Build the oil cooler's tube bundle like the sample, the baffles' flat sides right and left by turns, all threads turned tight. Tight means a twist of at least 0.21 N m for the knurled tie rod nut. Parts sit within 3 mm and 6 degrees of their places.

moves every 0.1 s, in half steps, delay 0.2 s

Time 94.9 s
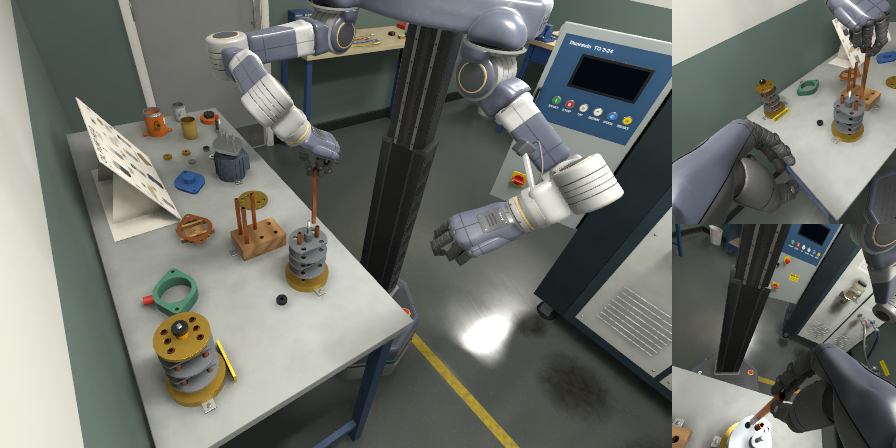C541 R499617429494598519591498540004t515536625i524555626m506556625r490541559l478540554e446571474 L563616373491594533597501524016t515468624i524438626m507437625r490460566l479461559e635602415

R500506504
Rt501506498
hold
R499498503
Rr500500499
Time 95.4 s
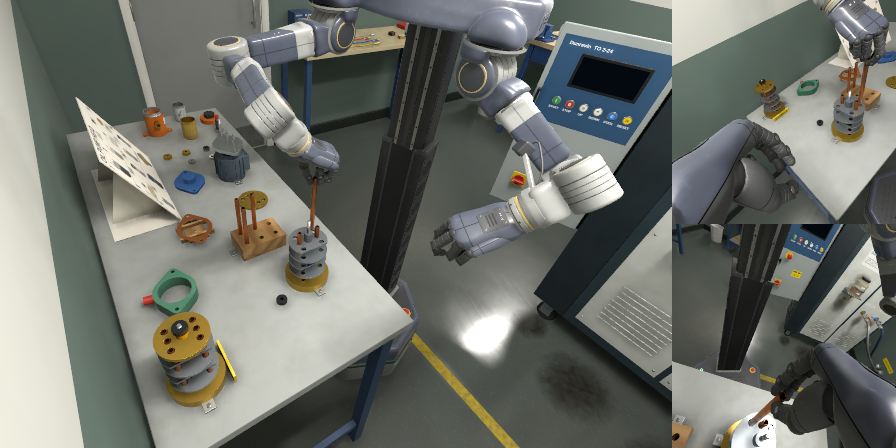C541 R499622429493598519591499541004t515536624i523554626m506556625r490541560l478540554e447574474 L563616373491594533597501524016t515468624i524438626m507437625r490460566l479461559e635602415

hold
hold
R502500504
hold
R503500505
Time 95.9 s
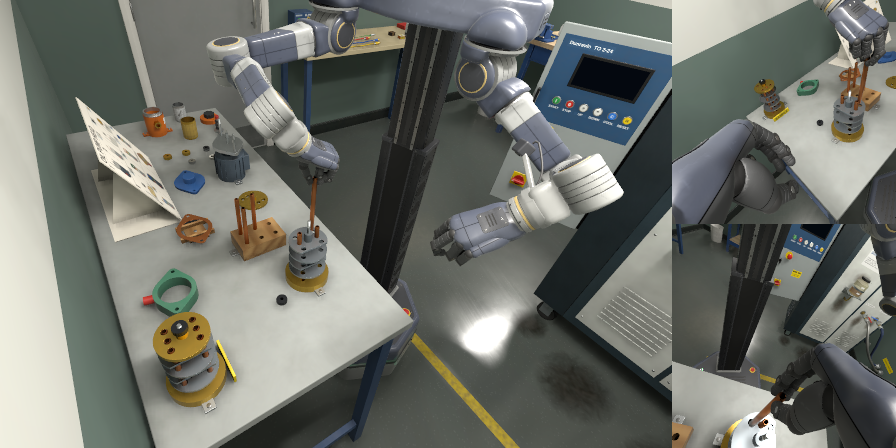C541 R499622429493598519591499541004t515536624i523554626m506556625r490541559l478540554e447574474 L563616373491594533597501524016t515468624i524438626m507437625r490460566l479461559e635602415

R503500505
R504500504
hold
R502500504
hold
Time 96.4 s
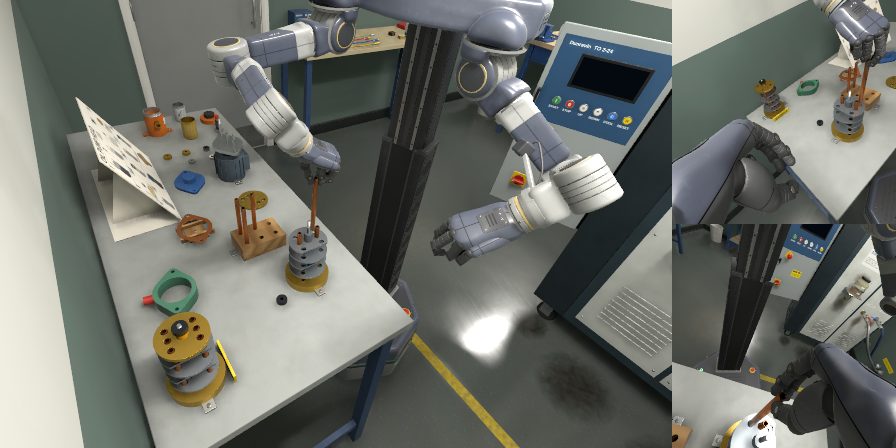C541 R499622430493598519591499540004t515536624i523554626m506556625r490541559l478540554e447574474 L563616373491594533597501524016t515468624i524438626m507437625r490460566l479461559e635602415

hold
hold
hold
hold
R497500504
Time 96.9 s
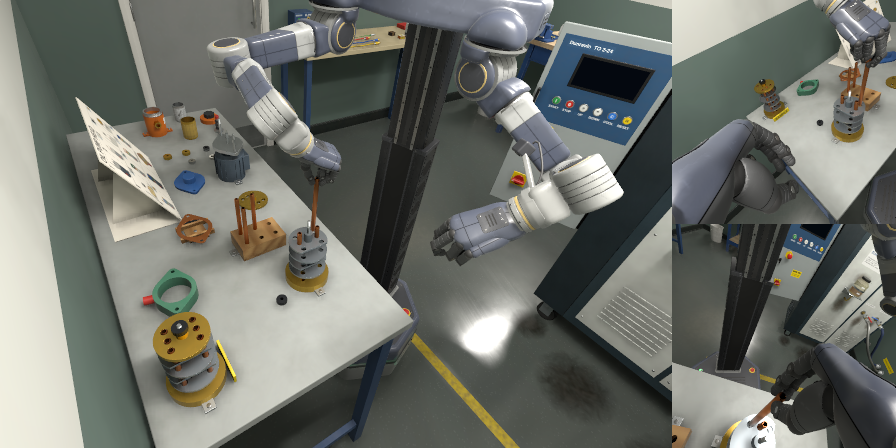C541 R500622430493598519591499541004t515536624i523554626m506556625r490541559l478540554e447574474 L563616373491594533597501524016t515468624i524438626m507437625r490460566l479461559e635602415

R498502505
hold
R500500504
R499502503
R499508503
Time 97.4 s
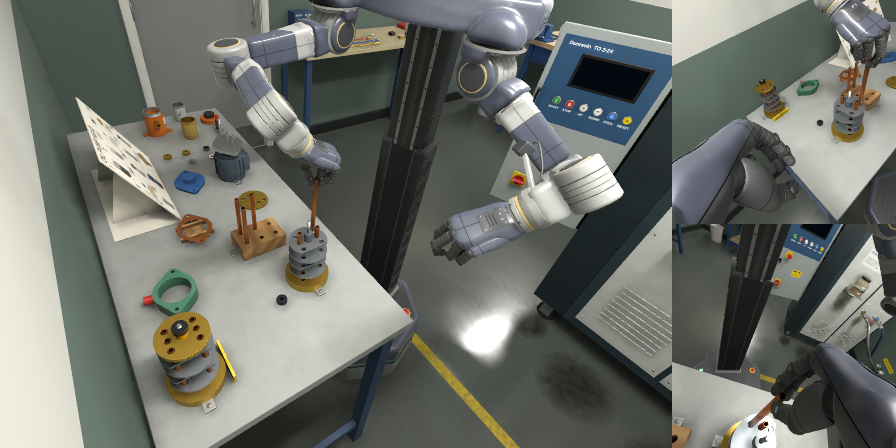C541 R500623430493598519591499541004t515536624i523554626m506556625r490541559l478540554e447575474 L563616373491594533597501524016t515468624i524438626m507437625r490460566l479461559e635602415

R500514504
R500510504
hold
hold
R496516502e503502496
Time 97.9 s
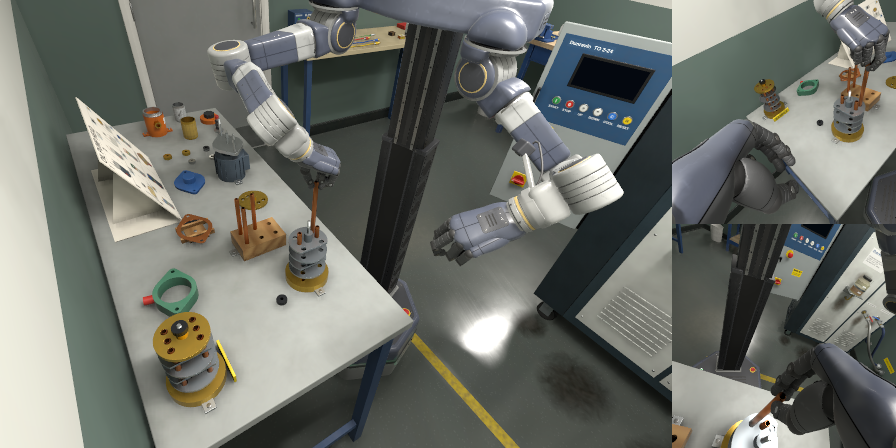C541 R499625430493598519591499541004t515536624i523554626m506556625r490541559l478540554e447576474 L563616373491594533597501524016t515468624i524438626m507437625r490460566l479461559e635602415

R493536499e504510498
R494554501e506524499
R496564502e510532497
R499568503e511532499
R499568503e511530499
